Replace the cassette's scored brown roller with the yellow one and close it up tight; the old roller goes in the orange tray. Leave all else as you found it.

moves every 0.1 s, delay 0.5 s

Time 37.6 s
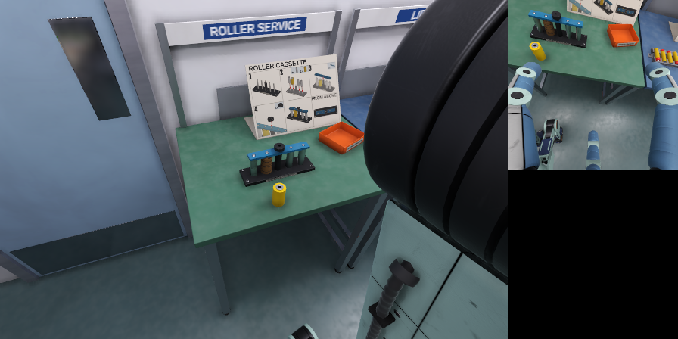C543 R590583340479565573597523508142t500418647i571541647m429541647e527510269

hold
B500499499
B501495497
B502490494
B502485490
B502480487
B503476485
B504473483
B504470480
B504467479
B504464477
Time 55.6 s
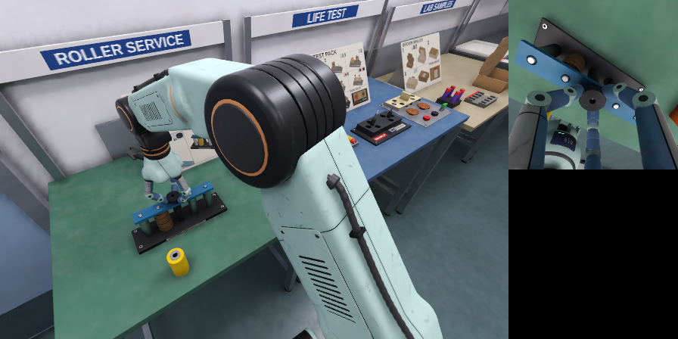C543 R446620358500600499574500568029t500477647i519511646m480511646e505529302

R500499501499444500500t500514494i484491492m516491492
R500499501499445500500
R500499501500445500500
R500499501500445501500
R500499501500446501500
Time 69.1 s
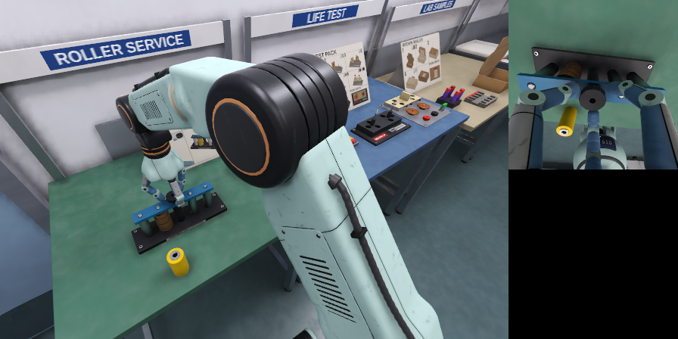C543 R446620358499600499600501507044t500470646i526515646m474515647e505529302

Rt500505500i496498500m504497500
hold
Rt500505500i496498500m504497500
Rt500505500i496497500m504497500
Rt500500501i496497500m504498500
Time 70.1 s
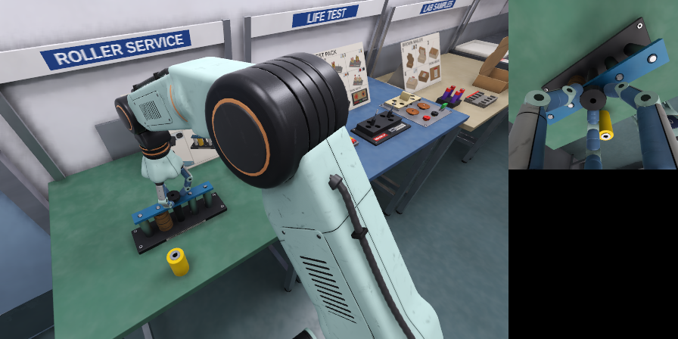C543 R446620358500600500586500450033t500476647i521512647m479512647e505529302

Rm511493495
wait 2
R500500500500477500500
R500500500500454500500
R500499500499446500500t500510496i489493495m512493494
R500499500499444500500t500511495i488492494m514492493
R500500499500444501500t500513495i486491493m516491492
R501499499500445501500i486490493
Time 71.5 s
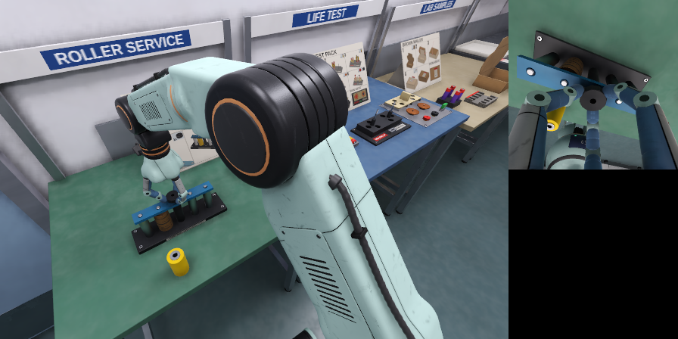C543 R446620358500600500580500560030t500477646i520512646m480511646e505529302

R501500500500443500500
R501499500500445500500
R501499500500444500500
R501500500500446500500
R501499500500444500500
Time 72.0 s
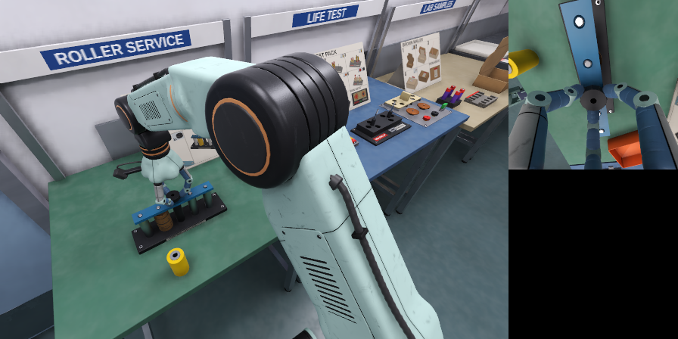C543 R446620358500600500499500600030t500477646i520512646m480512646e505529302

R501499500500445500500
R501500500500444500500
R501500500500444500500
R501499500500444500500
R501499500500445500500
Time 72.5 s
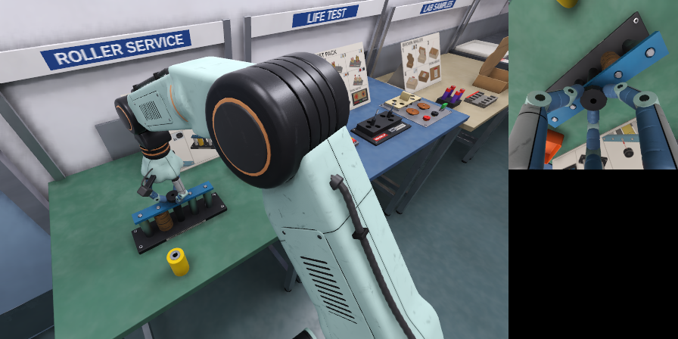C543 R446620358500600500409500541030t500478646i520512646m480512646e505529302

R501500501500444500500
R501500501500444500500
R500499500500444500500
R500499500500444500500
R500500500500444500500
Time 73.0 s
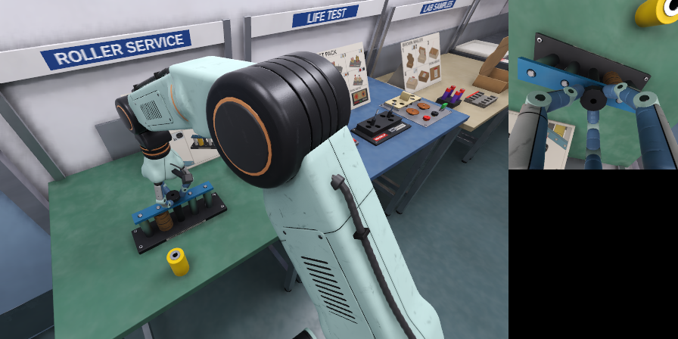C543 R446620358500600500413500451030t500478646i519512646m480512646e506528301

R500500500500445500500
R500499500500449500500t500509496i489492494m513493494
R500499500500467500500t500503499i496497499m504498499
R500500500500487500500t500499500i501501500m499501500
Rt500497500i503502500m497502500
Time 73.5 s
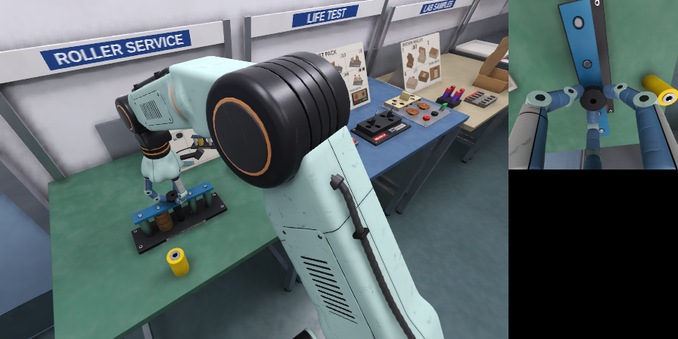C543 R446620358500600500499500400030t500478646i519512646m479511646e506528302

R500500500t500496500i504502500m496503500
Rt500494500i505502500m496503500
Rt500496500
Rm499501500
R500500500500504500500
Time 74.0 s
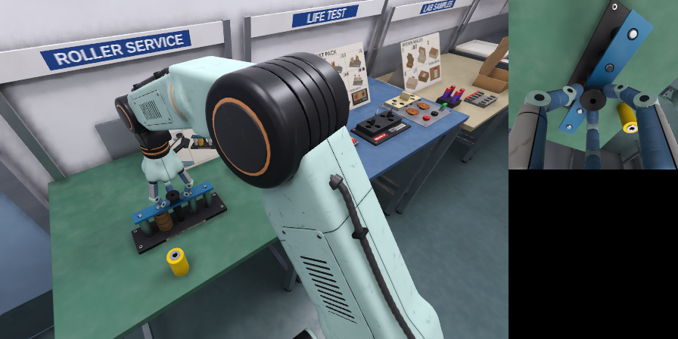C543 R446620358500600500556500417033t500476647i520513646m478512647e505529302

R500500500500523500500i501500500
R500500500500544500500
R500500500500554500500
R500500500500555500500
R500500500500555500500
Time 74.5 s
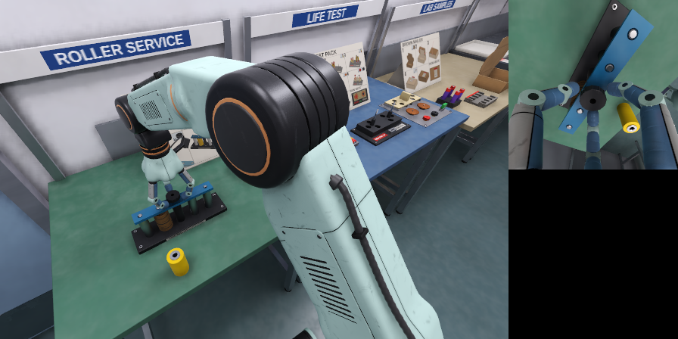C543 R446619358500600500554500416044t500470647i525515646m474515647e505529302

R500500500500556499500
R500500500500556499500
R500500500500555500500
R500500500501555500500
R500500500500556500500
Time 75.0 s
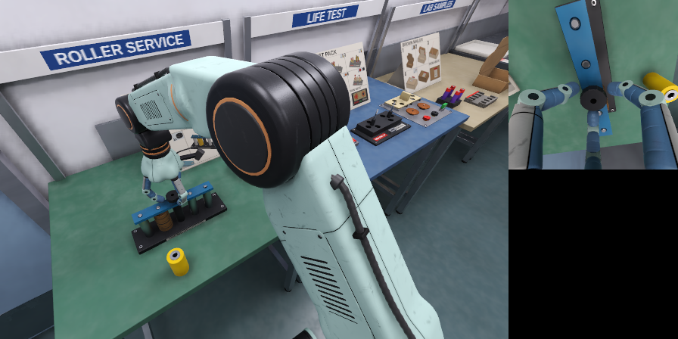C543 R446619358499600500474500403044t500470646i526515646m474515647e506528302

R500500500500556500500
R500500500500556500500
R500500500500556500500
R500500500500555500500
R500500500500555499500
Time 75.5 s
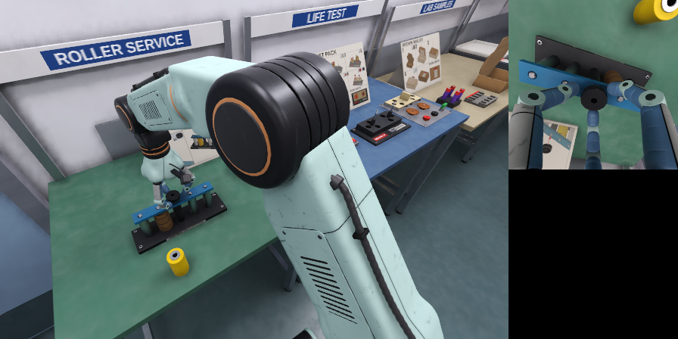C543 R446619358500600500401500484044t500470646i526515646m474515647e505529302

R500500500500555500500
R500500500500554500500
R500500500500556500500
R500500500500556500500
R500500500501556500500
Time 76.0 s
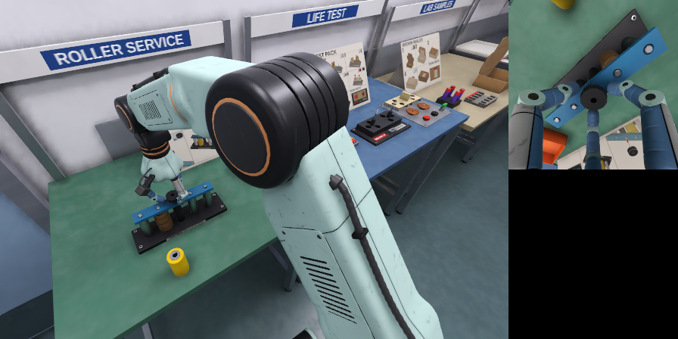C543 R446619358501600500437500578044t500470646i526515646m474515647e505529302

R500500500501556500500
R500500500500555500500
R500500500500556500500
R500500500500555500500
R500500500500555500500
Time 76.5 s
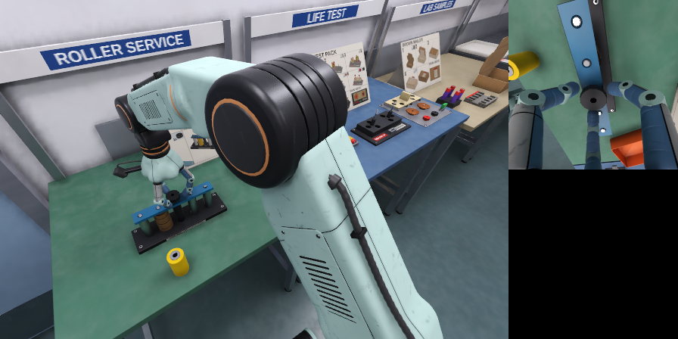C543 R446620358500600500535500594044t500470646i526515646m474515647e505529302

R500500500500555500500
R500500500500556499500
R500500500500552499500
R500500500500531500500
R500500500500512500500
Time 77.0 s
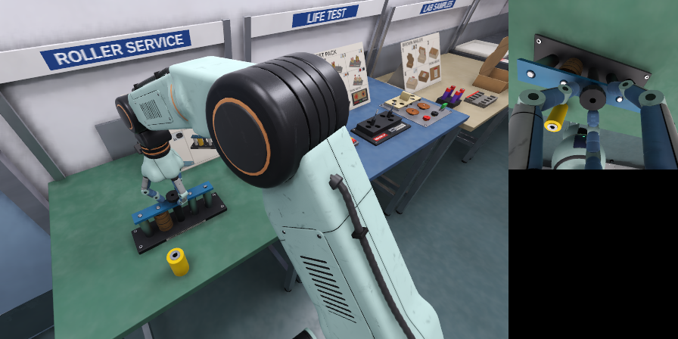C543 R446619358499600500598501518044t500470646i526515646m474515647e505529302

hold
Rt500505500i496497500m505497500
hold
Rt500505500i496497500m505497500
Rt500505500i496498500m505497500
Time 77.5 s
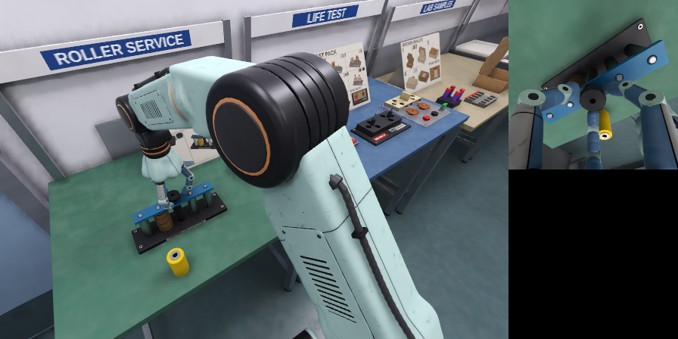C543 R446619358499600499587500450044t500470646i526515646m474515647e505529302

Rt500499500i496498500m501500500
Rt500499500i496498500
R500500500t500505499i497498499m505497498
Rt500510497i491495496m512493495
Rt500511496i488493494m514492494
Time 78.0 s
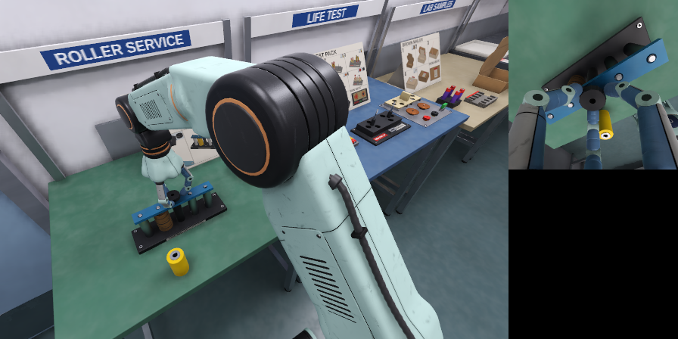C543 R446620358500600499586500450034t500475647i522512647m478512647e505529302

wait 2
R500500500500478500500
R500499500500456500500
R500499500500448500500t500510496i488493494m514493494
R501500500500447501500t500512495i487492493m516492492
R501500500500447501500t500513494i485491492m517491491
R501499500500448500500m518491491
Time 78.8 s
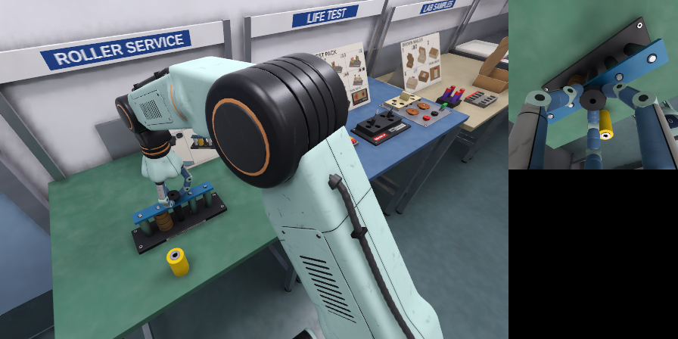C543 R446620358500600499586500450030t500477647i520511646m480512647e505529302

R501499500500447500500t500514494
R501499501500446500500
R501499501500447500500
R500499501500446500500
R501499501500447500500
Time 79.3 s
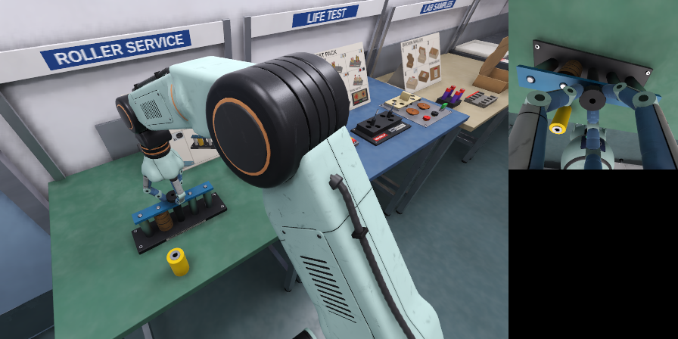C543 R446620358500600500588500547030t500476646i519511646m480511646e505529302

R501499501500447500500
R500499501500447500500
R500500501500451500500
R500500501500469500500
hold
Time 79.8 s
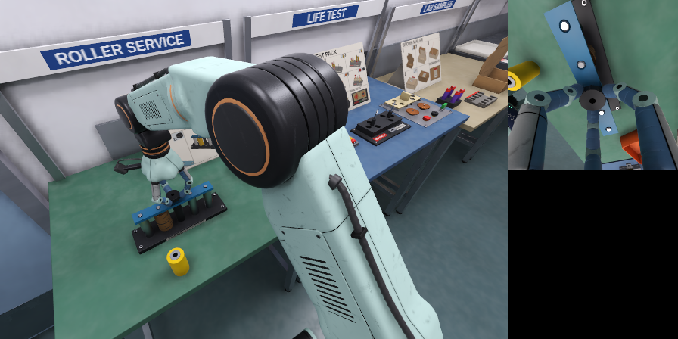C543 R446620358500600500509500600029t500476646i519511646m480511646e505529302

hold
R501500501500500499500
hold
R500500501
Ri483492492
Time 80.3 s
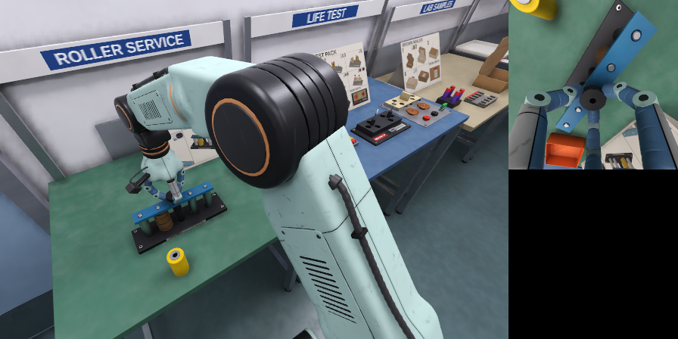C543 R445619358500600500437500578030t500477646i520511646m481512646e505529302

R500498501
R500497501
R501496501
R501496501t500512495i485494493m514492493
R500496501t500513495i484493493m516491493
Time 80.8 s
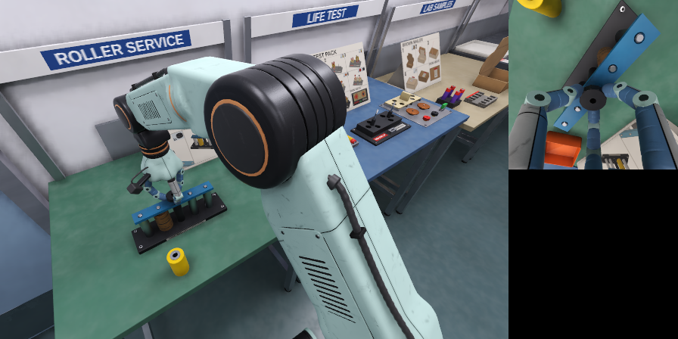C543 R446619358501600500436501577030t500477646i520511646m481512646e505529302

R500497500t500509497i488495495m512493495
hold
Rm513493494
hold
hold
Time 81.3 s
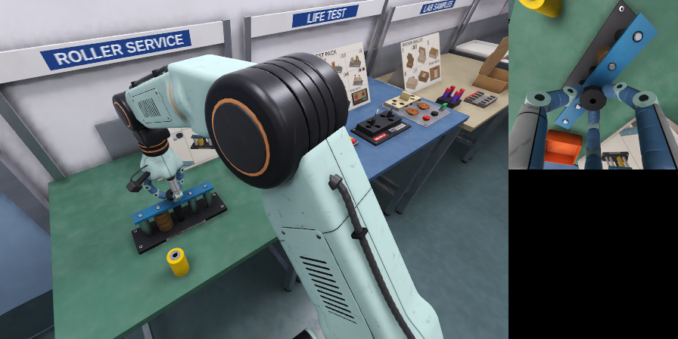C543 R446618358501600500436500577030t500477646i520511646m481512646e505529302

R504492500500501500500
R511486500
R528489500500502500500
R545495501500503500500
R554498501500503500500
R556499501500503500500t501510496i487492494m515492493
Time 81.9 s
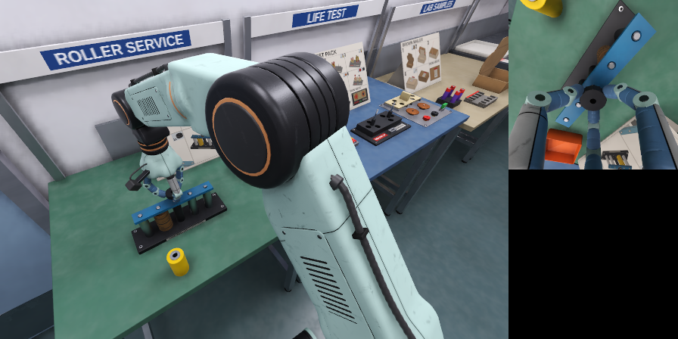C543 R446617358501600500436500577030t500477646i519512646m480512647e506528301

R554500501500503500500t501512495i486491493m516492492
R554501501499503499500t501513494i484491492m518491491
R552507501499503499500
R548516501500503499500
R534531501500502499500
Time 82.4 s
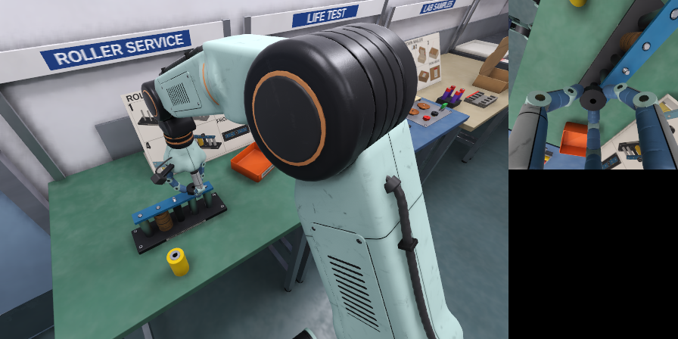C543 R463613359500600500439500579030t500477646i519512646m480512647e516521296

R520544500
R508549500
R503547500
R501538499
R500527499
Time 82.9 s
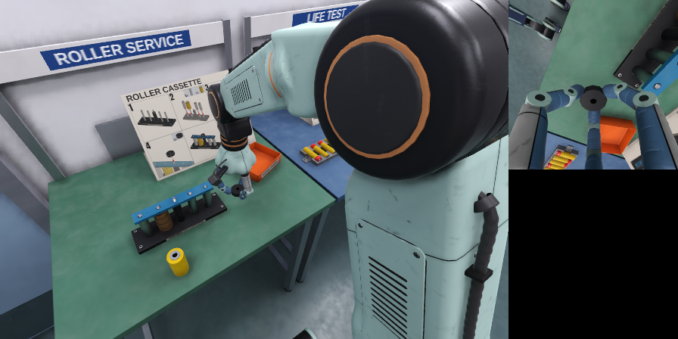C543 R492616359500600500444500583029t500478646i519512646m481513646e527515290

R500518499
R500511500t501509496i488494494m513492494
Rt500503499i496498498m505497498
Rt500499500i501500500m499501500
R500500500t500497500i502501500m497502500
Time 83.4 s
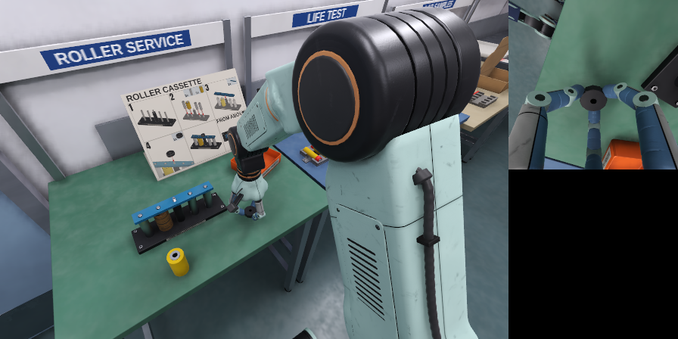C543 R497640359501600499444501583029t500478646i519512646m481513646e524520300

Rt500495500i504502500m496502500
Rt500493500i506504500m493503500
Rt500495500i505503500m495502500
Rm497501500
Ri501500500
